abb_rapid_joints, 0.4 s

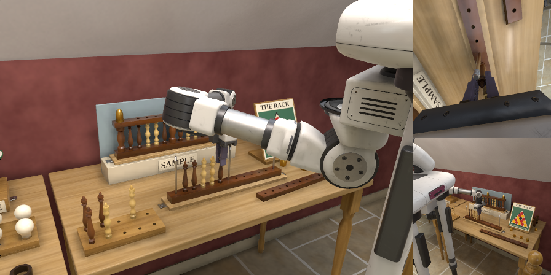R joints -24 100 99 101 82 79 37, 699 -223 122, 0 0 -100, -92 39 0, 16. Torso joints 633. Base. Camera 81 684 635, 56 -74 -36, -79 -61 3
MoveAbsJ [-23.8,100.0,99.5,101.5,82.0,79.0,36.9], vmax, fine, tool0;
g_MoveTo 15.9;
Set_torso [632.8];
Set_base [0.0,0.0,0.0];

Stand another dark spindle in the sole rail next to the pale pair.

MoveAbsJ [-23.8,100.0,99.5,101.4,82.0,79.1,36.9], vmax, fine, tool0;
g_MoveTo 39.9;
